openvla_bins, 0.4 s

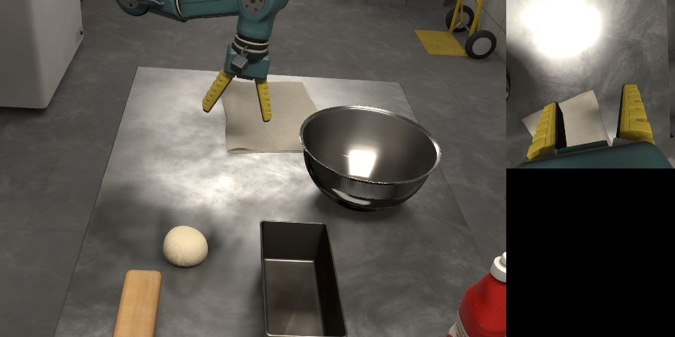R -33 -107 1164, -20 85 49, -98 -15 -14, 90. Camera 700, 8 -81 -58

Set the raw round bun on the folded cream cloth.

101 161 78 120 133 120 250
